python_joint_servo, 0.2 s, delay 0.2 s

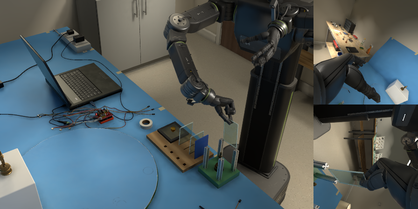R joints 91 15 -115 74 -14 55 23, 485 96 249, 19 71 -67, -95 30 4, 0, tips 13 32 104, 14 42 105, 5 37 53, -9 36 47, -18 35 43. L joints -38 128 66 135 55 -72 173, 502 131 572, 71 -61 -36, -61 -78 12, 81, tips 13 10 103, 18 -89 104, 3 -89 105, -11 -90 102, -24 -88 86. Torso joints 783. Base. Camera 1505 604 1142, -61 -53 -59, -65 76 0
right.servo_j([1.587, 0.253, -2.003, 1.286, -0.247, 0.958, 0.394])
right.gripper.move(0.000)
right.move_thumb(0.013, 0.032, 0.104)
right.move_index(0.014, 0.042, 0.105)
right.move_middle(0.005, 0.037, 0.053)
right.move_ring(-0.009, 0.036, 0.047)
right.move_little(-0.018, 0.035, 0.043)
left.servo_j([-0.656, 2.232, 1.156, 2.354, 0.963, -1.254, 3.012])
left.gripper.move(0.081)
left.move_thumb(0.013, 0.010, 0.103)
left.move_index(0.018, -0.089, 0.104)
left.move_middle(0.003, -0.089, 0.105)
left.move_ring(-0.011, -0.090, 0.102)
left.move_little(-0.024, -0.088, 0.086)
torso.move(0.783)
base.move(0.000, 0.000, 0.000)

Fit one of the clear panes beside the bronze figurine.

right.servo_j([1.558, 0.252, -1.996, 1.252, -0.241, 1.008, 0.368])
right.move_thumb(0.016, 0.043, 0.100)
right.move_index(0.014, 0.038, 0.103)
right.move_middle(0.005, 0.038, 0.052)
